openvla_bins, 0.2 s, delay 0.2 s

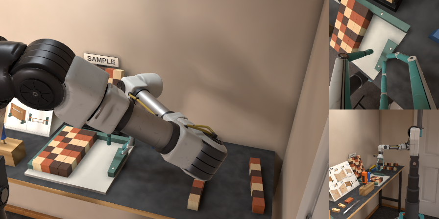R -158 141 1283, -36 74 57, 89 45 -1, 38, tips 0 -45 200, 13 8 200, -14 7 200. Base. Camera 878, 2 -85 -53

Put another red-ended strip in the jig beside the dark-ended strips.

175 134 120 126 131 120 55 128 128 128 128 128 128 128 128 128 128 128 128
